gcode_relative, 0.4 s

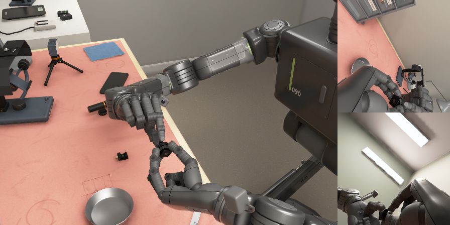R 593 96 221, 8 96 -26, -10 26 96, 0, tips 15 37 124, 17 55 125, 7 44 71, -10 40 63, -21 39 57. L 595 130 213, -8 -97 22, -84 18 51, 14, tips 15 -30 124, 24 -59 125, 6 -60 125, -10 -43 56, -22 -42 51. Camera 771 526 616, -34 -74 -58, -91 42 0

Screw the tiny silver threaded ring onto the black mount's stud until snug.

T1 M100 (middle) 0.0 0.1 -2.7
T1 M100 (ring) 0.1 -0.2 -2.7
T1 M100 (little) -0.6 0.1 -1.6
T2 G91 G1 X0.0 Y0.0 Z0.0 A0.0 B0.0 C0.0 S0.2
